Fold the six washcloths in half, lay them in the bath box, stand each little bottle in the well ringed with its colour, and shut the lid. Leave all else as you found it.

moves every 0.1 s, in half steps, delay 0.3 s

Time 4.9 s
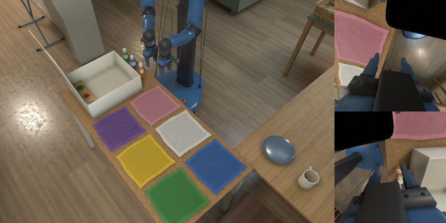C553 R467812580500600500432500427060e462767659 L491812558500600500568500573060e538774619

B532538478
B529534480
B526530483
B522525485
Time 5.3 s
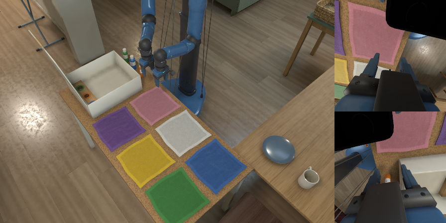C553 R462812559500600500427500432060e464767638 L484812535500600500574500568060e537774592

B517521488
B513516491
B509510494
B504505497
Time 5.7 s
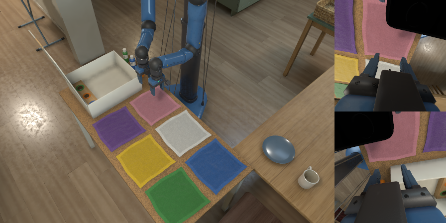C553 R458812544500600500423500436060e464767622 L479812519500600501577500563060e534774573

hold
hold
hold
hold
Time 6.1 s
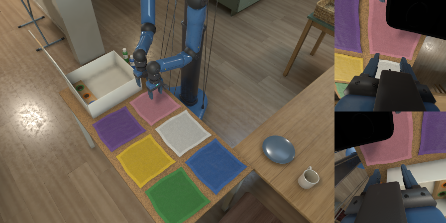C553 R456812538500600500422500438060e464767617 L476812513500600501579500562060e533774566

hold
R504510495 L504510495
R509520495 L510520498
R516530493 L514532499
